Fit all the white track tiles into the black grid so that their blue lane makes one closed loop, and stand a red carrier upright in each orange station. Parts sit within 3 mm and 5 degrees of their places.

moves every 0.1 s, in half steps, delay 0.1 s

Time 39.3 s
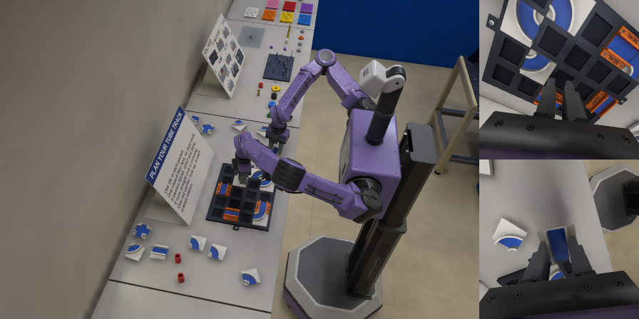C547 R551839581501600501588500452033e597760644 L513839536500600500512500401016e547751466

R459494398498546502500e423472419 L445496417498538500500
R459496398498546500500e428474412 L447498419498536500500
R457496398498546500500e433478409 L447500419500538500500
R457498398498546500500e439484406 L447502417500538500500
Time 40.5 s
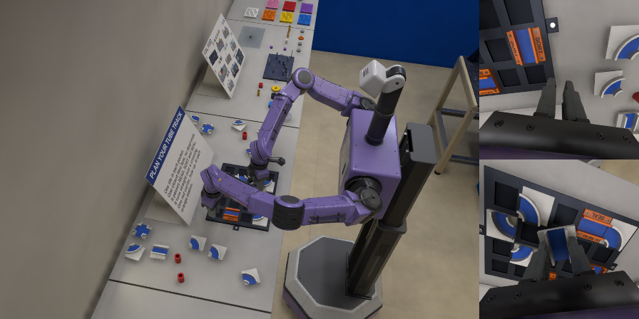C547 R530840528501600501524500403033e569755593 L485841494500600500447500415016e547764442

R458514402498546502500e489532392 L448518421500538502500
R461514408498546502500e494538397 L450520424498538500500
R466516419498544502500 L456522433498536500500
R471518434498540502500 L465520448498532500500
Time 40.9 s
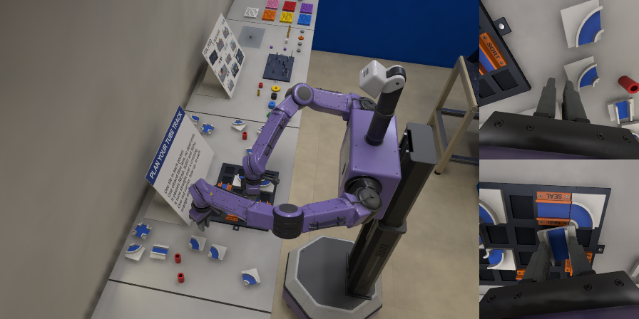C547 R523843512501600500497500400033e568762575 L476844480500600500429500430016e547770440

R479514457498530502500 L477516464500524500500
R488508478
hold
R498500500
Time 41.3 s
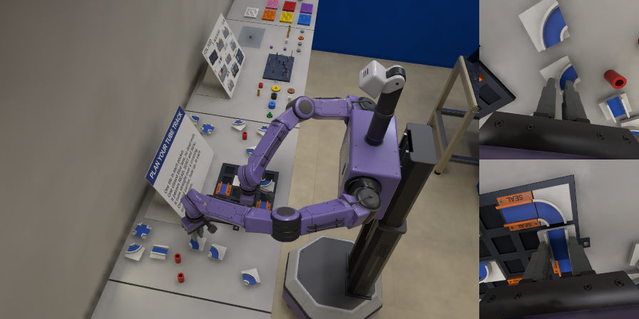C547 R520845504500600500480500402033e569765568 L472847474500600500420501440016e546773440

hold
hold
R500506502 L502512498500508502500
R501512504 L505524497500514502500
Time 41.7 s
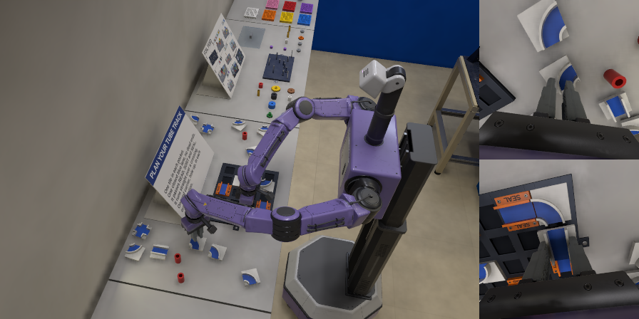C547 R520845504500600500480499402033e569765568 L472847474500600500420500440016e546773440

R501522504 L505534497
R498526502 L504532499500508500500
R500530500e493524497 L500528500
R500528500e494524499 L500522500
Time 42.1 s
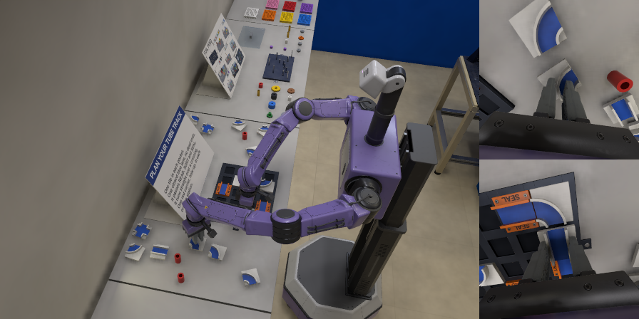C547 R520849505500600500480500402033e568767568 L473852474500600500416500445016e546775439

R502524500e492526502
R500520502500502500500e495524505 L500506500
R500514502e496516501
Re498508500
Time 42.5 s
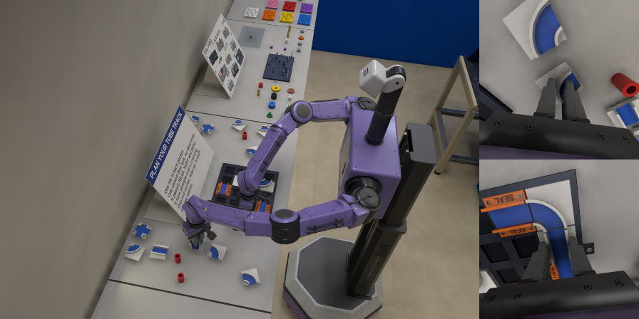C547 R520853505500600500480500402033e568771568 L473855474500600500416500446016e546776440

hold
L500500502500500500484
hold
hold
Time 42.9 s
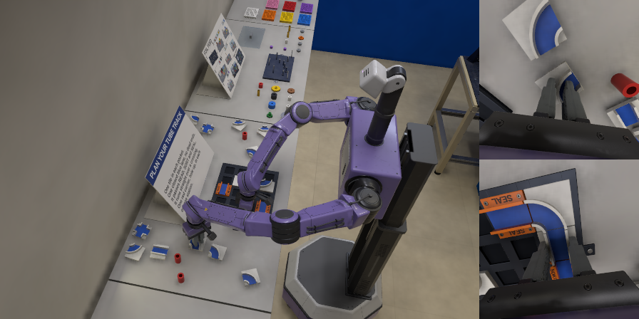C547 R520853504500600500480500402033e568771568 L473855474500600500416500446006e546776440

hold
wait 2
R500502502502500500510
R500502502502500500507
hold
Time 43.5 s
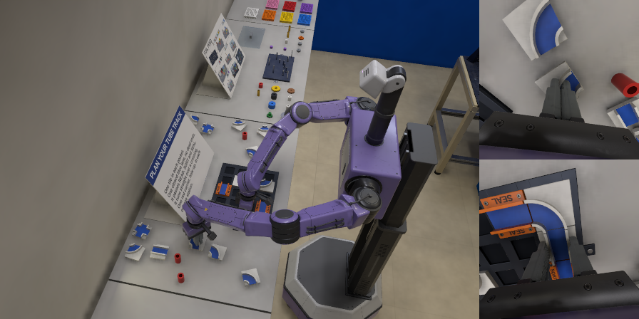C547 R520853505500600500480500402040e568771568 L473855474500600500416500446006e546776440

hold
R502482500 L500482500
R500450500 L500450500
R504434509500498500500 L507432507500494500500e508468488
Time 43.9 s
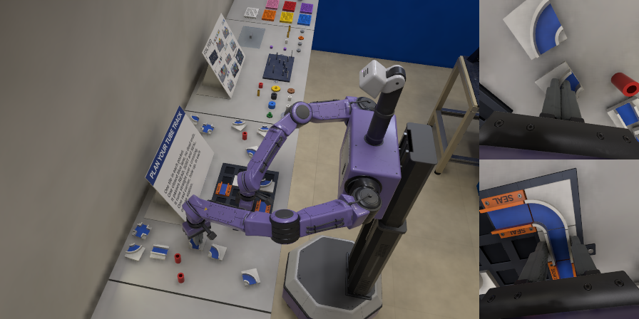C547 R520851505500600501480501402040e568770568 L472852474500600500416500446006e546774439

R510444529500496500500 L520440518498484500500e509470486
R521466557500494500478 L538460537498474500500
R527478584500492498500e498456594 L552472555500464500500
R533480606500490498500e504454613 L563476569500460498500
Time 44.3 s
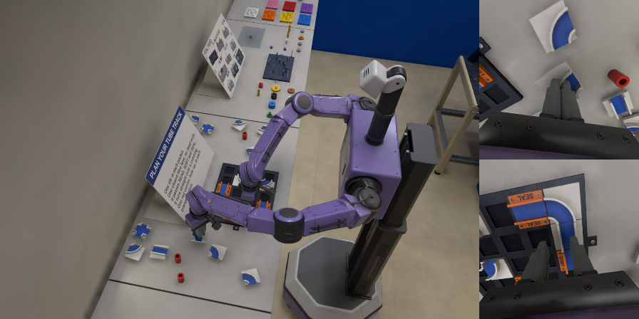C547 R522843512500600501483500401018e568761578 L478844479499600500424499435006e548769437

R540480619500490498500e512456622 L573476579502458498500
R546482628500490500500e523454626 L580478586500458498500
R546484632500490500500e533460626 L582480586500458500500
R546488632500490498500e540470622 L582484586500456500500
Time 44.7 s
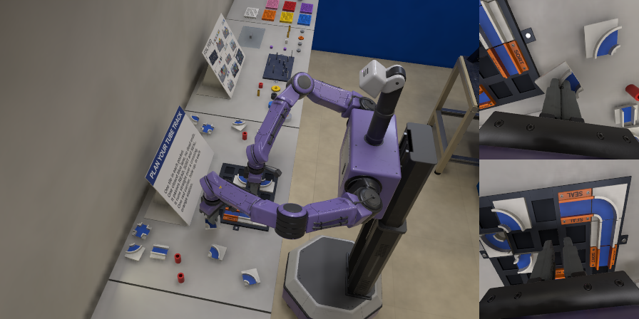C547 R529840533499600500489500401018e571753599 L490840493499600499442499418006e549762437

R544490632502490498500e548478619 L580486586502456500500
R544494632502490498500e555486615 L581488588502456498500
R544494632502490498500e563490612 L580490586502458498500
R546496632502490498500e571500610 L582494586500458498500
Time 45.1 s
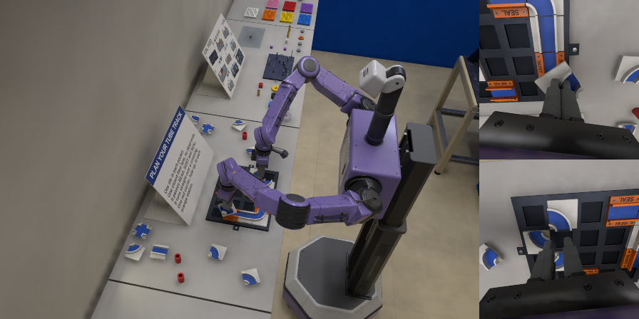C547 R537838555499600500495500400018e580750620 L504838507499600500466500406006e550755442

R546498632502490498500e578506607 L582496586500458500500
R546502632502490500500e586514603 L582498586500458500500
R544504632502490500500e593518598 L582500586502458500500
R544506632502490500500e597528591 L580502586502456500500
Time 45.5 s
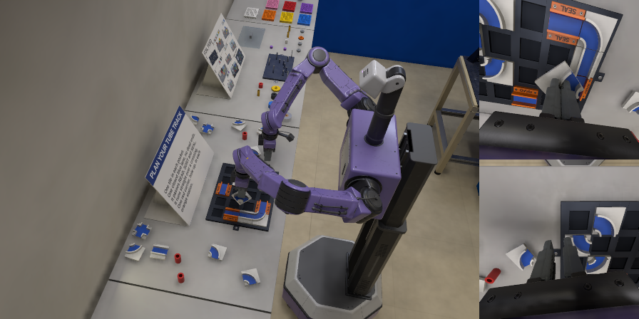C547 R544838578499600499501499400018e595752638 L518837522499600499490499401006e550749452

R544508632502490498500e605538585 L580504586502456500500
R546510632502490498500e611546576 L580506586500456500500
R546512632502490498500e615554567 L582508584500458500500
R546514632502490498500e617562556 L582510584500458500500
